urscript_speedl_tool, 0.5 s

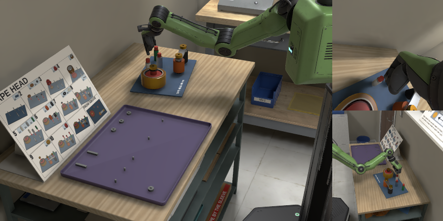R -89 807 1733, 0 100 0, -37 0 93, 0, tips 21 44 80, 17 48 125, 6 44 74, -10 40 66. Base. Camera 918, -1 54 84, 100 2 0

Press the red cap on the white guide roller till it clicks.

speedl(in_tool([0.000, 0.000, 0.015, 0.00, 0.00, 0.00]), a=5)
rq_move(255)
set_thumb([0.000, 0.000, 0.000])
set_index([0.000, 0.000, 0.000])
set_middle([0.000, 0.000, 0.000])
set_ring([0.000, 0.000, 0.000])
set_base([0.000, 0.000, 0.000])
